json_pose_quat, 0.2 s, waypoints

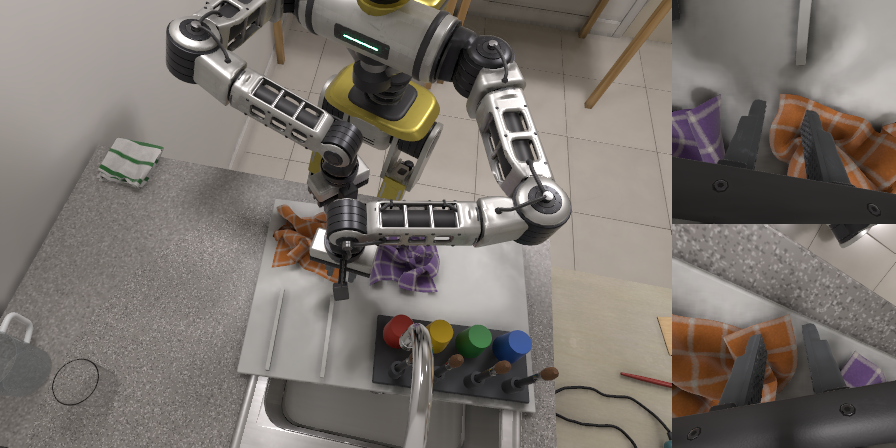R 327 85 215, 0 0 -100, -89 46 0, 32. L 451 171 216, 0 0 -100, 24 -97 0, 31. Base. Camera 730 299 1011, -41 -22 -89, -52 85 3
{"right": {"position": [0.327, 0.085, 0.215], "rotation": [0.000, -0.520, 0.854, 0.000], "gripper": 0.032}, "left": {"position": [0.451, 0.171, 0.216], "rotation": [0.001, -0.993, -0.118, -0.002], "gripper": 0.031}, "base": [0.000, 0.000, 0.000]}

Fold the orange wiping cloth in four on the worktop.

{"right": {"position": [0.327, 0.086, 0.195], "rotation": [0.001, -0.519, 0.855, 0.000]}, "left": {"position": [0.451, 0.171, 0.195]}}
